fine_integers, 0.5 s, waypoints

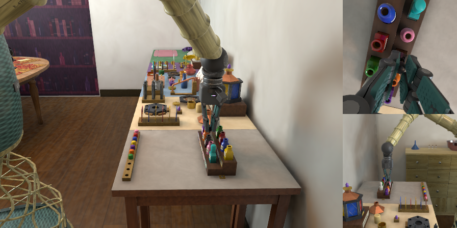R 815 -194 113, 0 -1 -100, -96 30 0, 12. Camera 431 -911 494, 29 87 -39, 95 -32 0
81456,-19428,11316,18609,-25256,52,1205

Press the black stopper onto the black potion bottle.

81355,-19307,10490,18622,-25267,83,0
